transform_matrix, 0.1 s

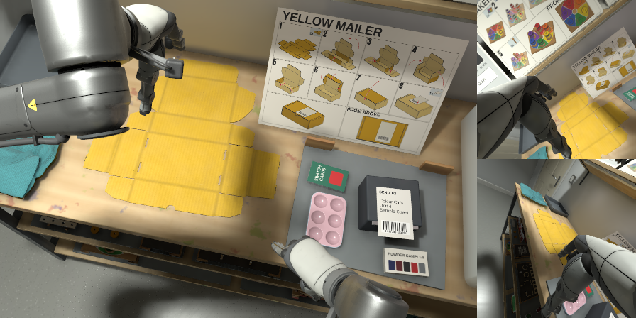R 488 -122 148, 8 4 -100, 67 74 8, 73, tips 9 -10 133, 17 110 135, 7 47 80, -11 43 71. L 658 147 456, 0 0 -100, -100 0 0, 104, tips 9 10 133, 25 -112 135, 7 -113 135, -11 -113 131. Base. Camera 302 -40 969, 43 8 -90, 22 -97 2
right matrix: -0.739 0.669 0.075 0.488 0.673 0.739 0.044 -0.122 -0.026 0.083 -0.996 0.148; gripper: 0.073; thumb: 0.009 -0.010 0.133; index: 0.017 0.110 0.135; middle: 0.007 0.047 0.080; ring: -0.011 0.043 0.071
left matrix: 0.000 -1.000 -0.002 0.658 -1.000 0.000 0.001 0.147 -0.001 0.002 -1.000 0.456; gripper: 0.104; thumb: 0.009 0.010 0.133; index: 0.025 -0.112 0.135; middle: 0.007 -0.113 0.135; ring: -0.011 -0.113 0.131
base: 0.000 0.000 0.000

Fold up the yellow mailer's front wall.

right matrix: -0.729 0.684 0.038 0.483 0.685 0.727 0.042 -0.121 0.001 0.057 -0.998 0.145; index: 0.017 0.112 0.135; middle: 0.006 0.047 0.080; ring: -0.011 0.043 0.072
left matrix: 0.000 -1.000 -0.001 0.658 -1.000 0.000 0.000 0.147 0.000 0.001 -1.000 0.457
